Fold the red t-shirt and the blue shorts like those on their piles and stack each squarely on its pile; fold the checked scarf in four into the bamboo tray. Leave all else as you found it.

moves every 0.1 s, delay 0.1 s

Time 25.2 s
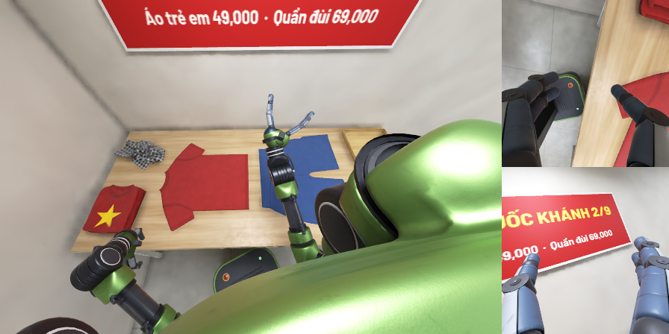C558 R531600366539453579592522468126t500425646i512574647m488574647e552653238 L394676262482598496487502599072t500545646i512456647m488456647e467652195 E474557

R472617505442484539500
R468608492444489538500
R468594481447493533500
R470575474453495525500
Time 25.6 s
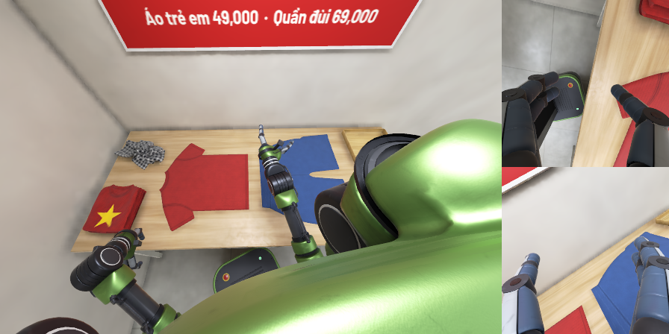C558 R524640370527523594587536466126t500425646i512574647m488574647e555651233 L394675262482598496487502599072t500545646i512456647m488456647e467652195 E474557

R473558471458496518500
R475546469462496513500
R477538467465496510500
R479532465467496508500
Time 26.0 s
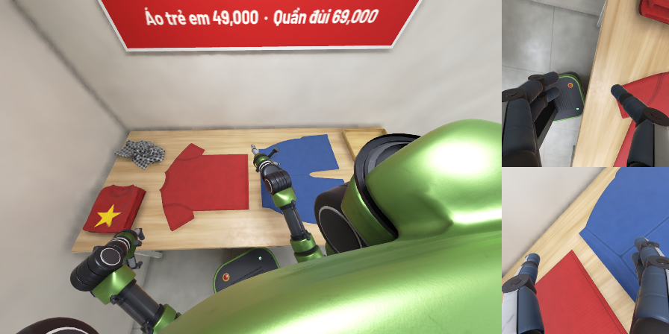C558 R514663361512569571580536452126t500425646i512574647m488574647e555652236 L394675262482598496487502599072t500545646i512456647m488456647e467652195 E474557

R482526463470496507500
R484520463472496505500
R486516463474496504500
R488512465475497503500
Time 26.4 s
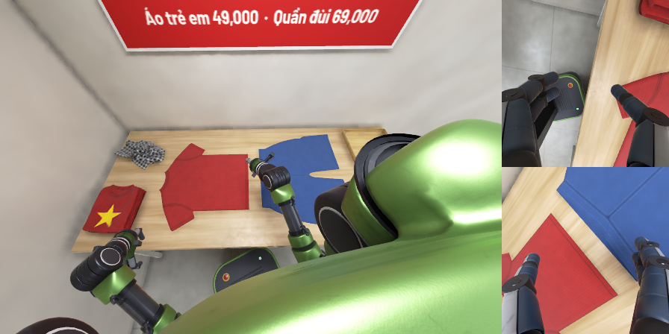C558 R508673349503590544580524445126t500425646i512574647m488574647e554653240 L394676262482598496487502599072t500545646i512456647m488456647e467652195 E474557

R491509467478497502500
R493506469480497501500
R494504471482497501500
R496503475485498500500
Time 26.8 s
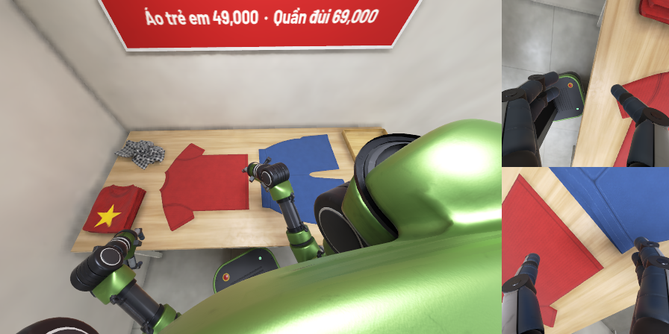C558 R505676337500598521581512443126t500425646i512574647m488574647e553654243 L394676262482598496487502599072t500545646i512456647m488456647e467652195 E474557

R497501478487498500500
R498501482489498500500
R499500485491499500500
R500500489494499500500
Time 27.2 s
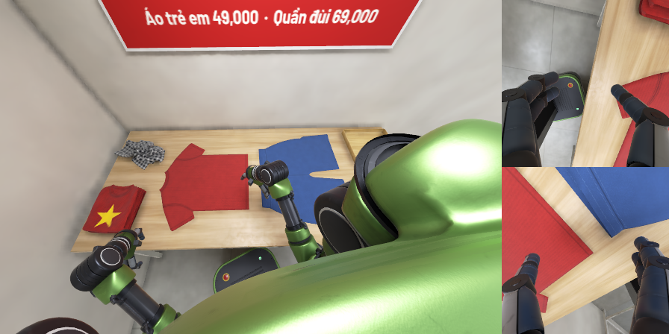C558 R504677330500600506583503444126t500425646i512574647m488574647e552655245 L394676262482598496487502599072t500545646i512456647m488456647e467652195 E474557

hold
hold
R500499498499500500500
hold
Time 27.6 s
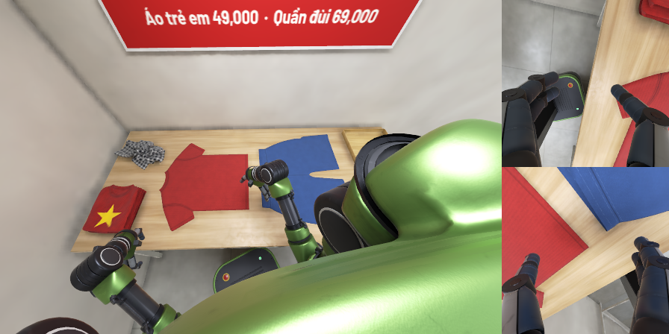C558 R504677327500600500583500445126t500425646i512574647m488574647e552655245 L394676262482598496487502599072t500545646i512456647m488456647e467652195 E474557

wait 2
R500500500
hold
B499505495
B497516482
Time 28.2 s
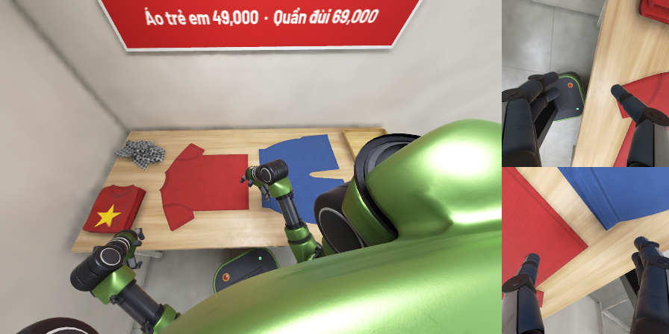C558 R503677327500600500583500445126t500425646i512574647m488574647e552655245 L394676262482598496487502599072t500545646i512456647m488456647e467652195 E474557

B495529466
L497501496501500499500 B494542452
B493552441
B493558434
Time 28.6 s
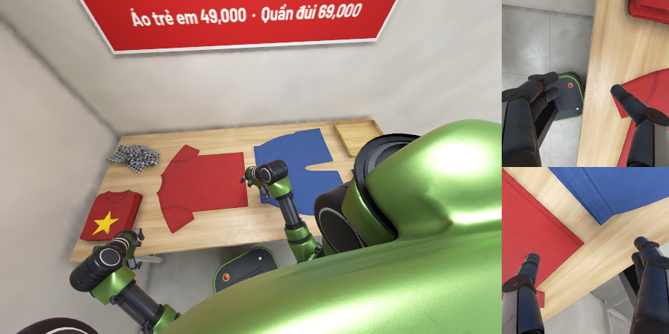C558 R502677326500600499583500445126t500425646i512574647m488574647e550655244 L392675261482598496487502599072t500545646i512456647m488456647e465652194 E474557

B493560432
B493558434
B493553439
B494544449
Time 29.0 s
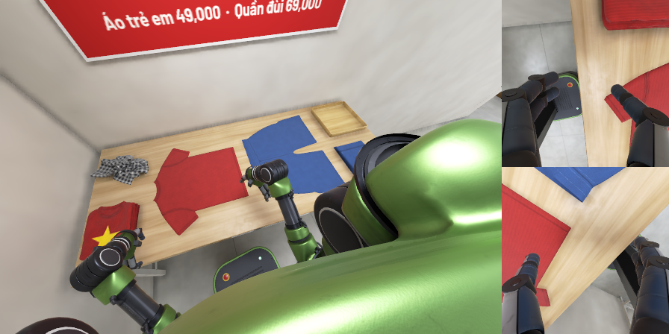C558 R504677327500600500583500445126t500425646i512574647m488574647e552655246 L394676262483598497487501599072t500545646i512456647m488456647e467652196 E474557

B496533462
B497519478
hold
hold
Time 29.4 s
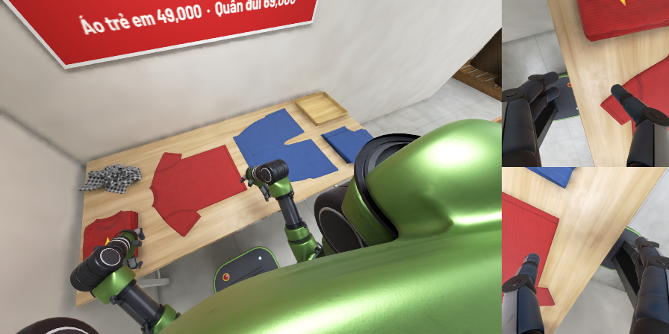C558 R504677327500600500583500445126t500425646i512574647m488574647e553655247 L395676263483599497487501599072t500545646i512456647m488456647e469652196 E474557

hold
hold
hold
hold
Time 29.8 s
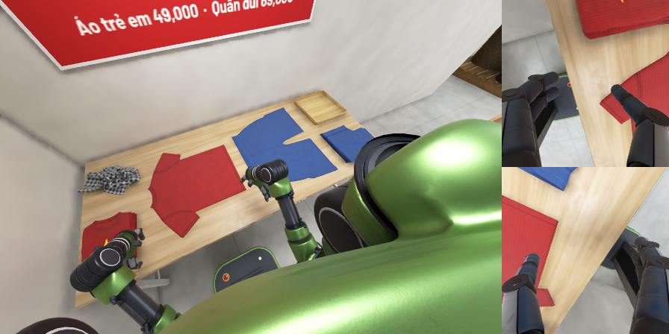C558 R503677326500600500583500445126t500425646i512574647m488574647e551655245 L393675262483598496487502599072t500545646i512456647m488456647e466652194 E474557

hold
hold
hold
hold
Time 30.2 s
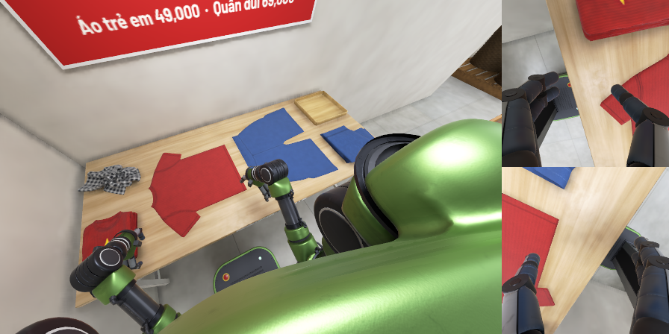C558 R503677327500600500583500445126t500425646i512574647m488574647e552655246 L394676262483598496487501599072t500545646i512456647m488456647e467652195 E474557

hold
hold
E505500
E526500
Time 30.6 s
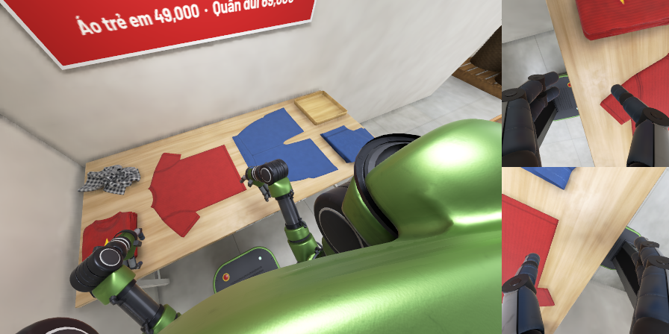C558 R503677327500600500583500445126t500425646i512574647m488574647e552655245 L394676262483598496487501599072t500545646i512456647m488456647e467652195 E474557

E556500
E582500
E590500
E575500
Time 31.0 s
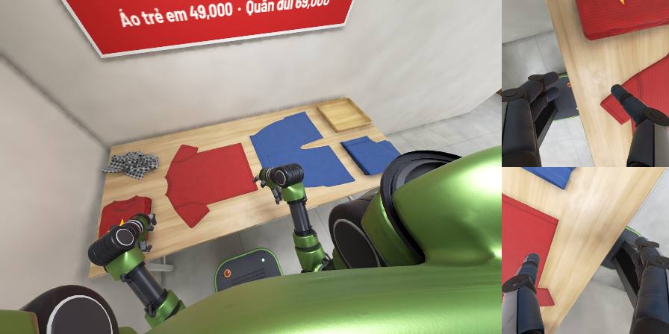C558 R522677324500600500571500430126t500425646i512574647m488574647e554655235 L402676281482598500506501600072t500545646i512456647m488456647e461652202 E485557

hold
hold
hold
hold
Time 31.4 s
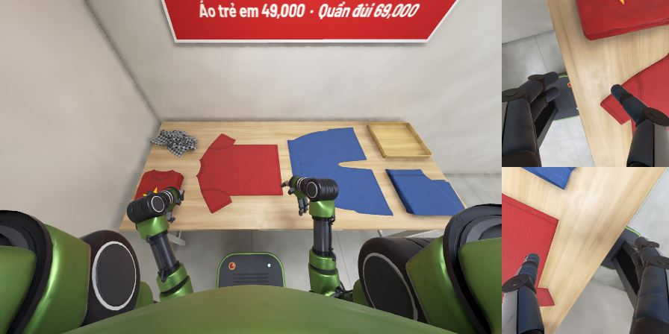C558 R546677316500600500552500414126t500425646i512574647m488574647e555655221 L419676304483598504531501595072t500545646i512456647m488456647e456652212 E500557

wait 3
R499500503t500507500i500494500m500494500 L504501501500500499500t500494500i500506500m500506500
R498501508t500512500i500488500m500488500 L509502503t500489500i500512500m500512500
R496503514500501500500 L515504506499501497500t500489500
R495505520t500511499i500489499m500489499 L521506509499501496500t500488500i500512500m500512500
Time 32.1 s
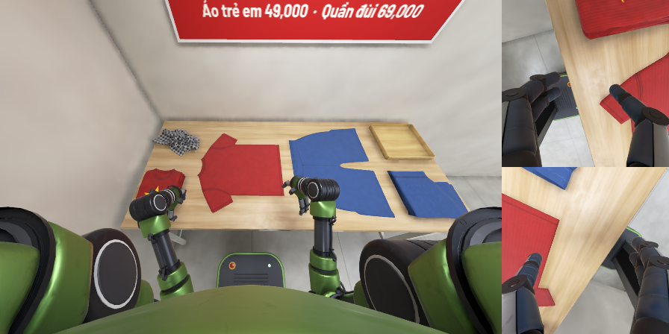C558 R546677316500600500551500414120t500431646i512568647m488568647e555655222 L420676305483599504531501595064t500541646i512460647m488460647e456652212 E500557

R494508525t500511500i500489500m500489500 L526510512499502495500t500495499i500504499m500504499
R493511529500501500500t500511500i500489500m500489500 L530513514499502494500t500484496i500512497m500512497
R492514531500502500500t500512500i500488500m500488500 L532516514498502494500t500495499i500503499m500503499
R492516530t500511500i500489500m500489500 L532518514498501493500t500486496i500511498m500511498
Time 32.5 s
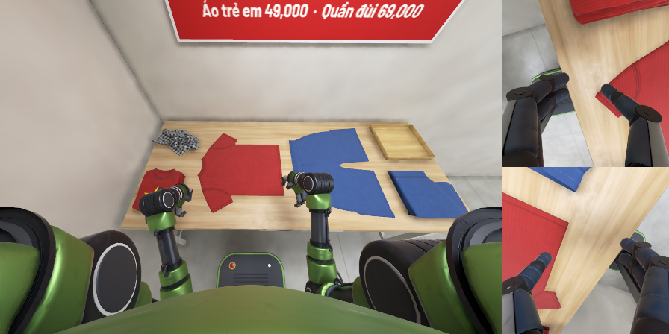C558 R544680324500600499550500413093t500445646i512554647m488554647e555656229 L428679308488599503533501594042t500529645i512471646m488471646e452653213 E500557

R492518529501502500500t500511500i500488500m500488500 L532521513498501493500t500505502i500498502m500498502
R492521527501502500500t500512500i500488500m500488500 L531523513499502493500i500498501m500498501
R492524524501502500500t500512500i500488500m500488500 L529525512499502493500
R492526522501502500500t500512500i500488500m500488500 L528526512
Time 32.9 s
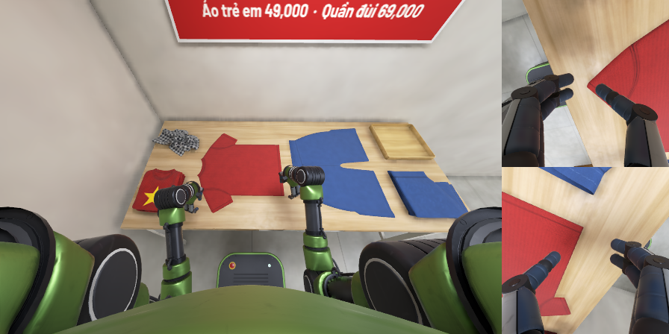C558 R542686333500600499548499412066t500458646i512541647m488541647e555657236 L438685313495600501534501594033t500525645i512475646m488475646e448653214 E500557

R493529518501502500500t500503500i500497500m500497500 L525529511
R493530516501503500500t500514497i500489498m500489498 L523531509500500498500
R495530512t500502500i500499500m500499500 L520531507
R495527508t500514497i500489498m500489498 L516528505
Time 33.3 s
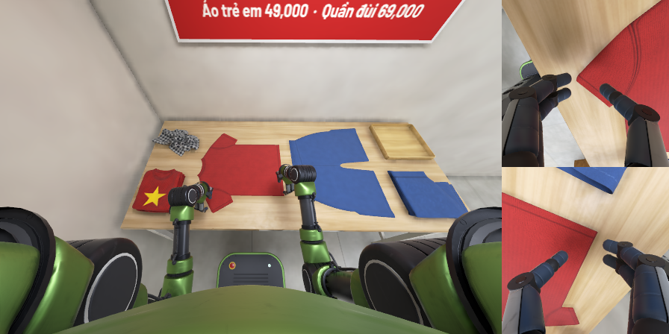C558 R539695340500600500546500411047t500468645i512532647m488532647e555657240 L447694317499600500535501594039t500529646i512473646m488473646e446654216 E500557

R496522505500501500500t500498501i500500501m500500501 L512523504
R497517503500501500500 L509518503
hold
R500505500
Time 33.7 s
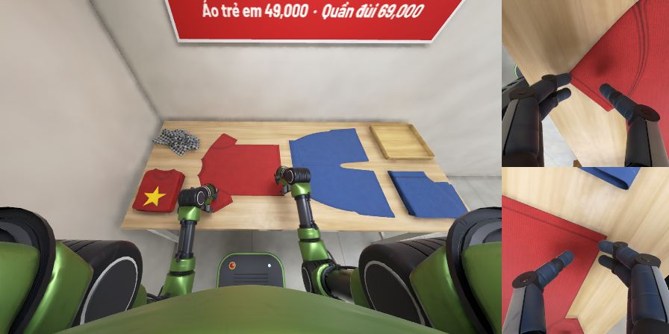C558 R538703342500600499545499410036t500474645i512526646m488526646e555657242 L451703319500600500535500594039t500529646i512473646m488473646e444654216 E500557

hold
L500500499
hold
hold
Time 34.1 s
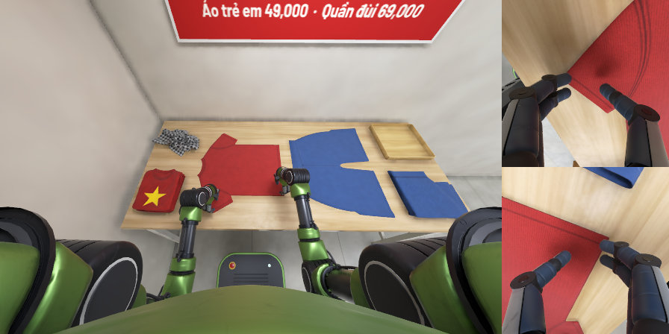C558 R538704342500600500544500410039t500471645i512528647m488528647e555657242 L452704319500600500535500594039t500529646i512473646m488473646e444654217 E500557

hold
hold
R500499499
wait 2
R499501499 L500501499
R499504500 L501504500
R498507500 L501508501
R498508501501501500500 L501509501
R498509501 L501510501
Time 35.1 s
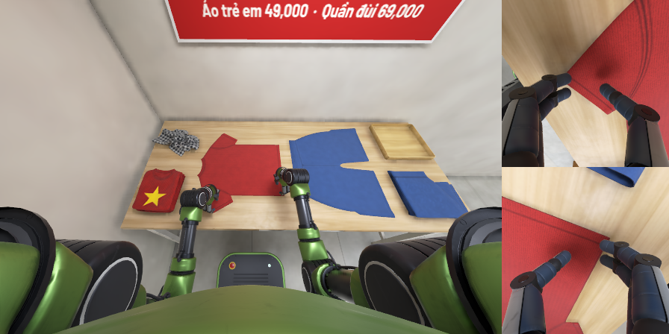C558 R537705342500600500544499410039t500471645i512528647m488528647e555657242 L452705319500600500535500594039t500529646i512473646m488473646e444654217 E500557

R498510501 L501510501
R498509500 L500509501
R499507500 L500507501
R499505500 L500505500
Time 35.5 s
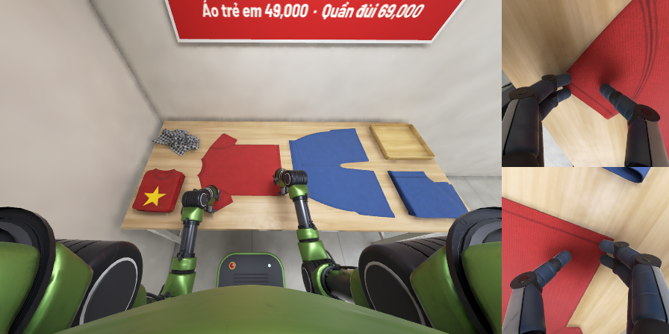C558 R537708343500600500543500410039t500471645i512528647m488528647e555657242 L452708320500600500535500594039t500529646i512473646m488473646e444654217 E500557

R500504499 L500504500
R500504499 L500503499
R500504499 L500504499
R500504499 L500504499
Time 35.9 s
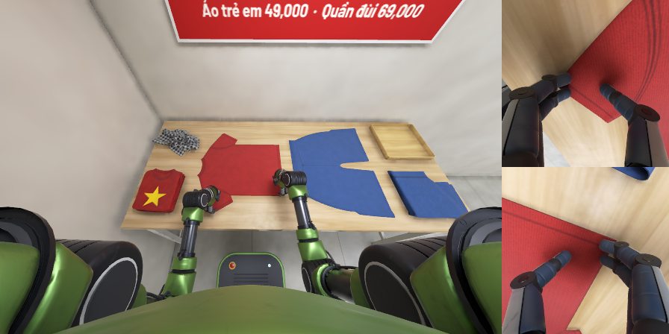C558 R537710343500600500543500410039t500471645i512528647m488528647e555657242 L452710320500600500535500594039t500529646i512473646m488473646e444654217 E500557

R500503499 L500504499
R500503499 L500504499
R500504500
R500504500 L500503499
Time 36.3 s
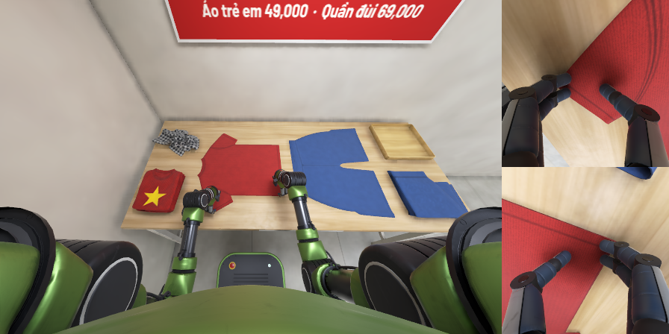C558 R537711343500600500543500410039t500471645i512528647m488528647e554657242 L452711321500600500535500594039t500528645i512473646m488472646e444654218 E500557

Lm500500501
Lt500501500i500499501
R500503499
Lm500499501
Lt500501500
hold
